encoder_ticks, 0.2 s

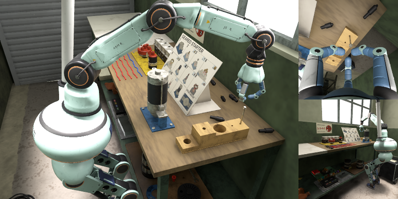R joints 25 40 57 4 75 61, 558 -261 968, 0 0 -100, 5 -100 0, 18, tips 0 -17 133, 15 8 133, -15 8 133. Torso joints 216. Base. Camera -69 -933 1509, 26 79 -55, 95 -31 0
2334,2500,2695,2098,2896,2745,18,0,-17,133,15,8,133,-15,8,133,216,0,0,2048

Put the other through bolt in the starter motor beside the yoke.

2335,2517,2682,2100,2887,2739,18,0,-17,133,15,8,132,-15,8,133,216,0,0,2048
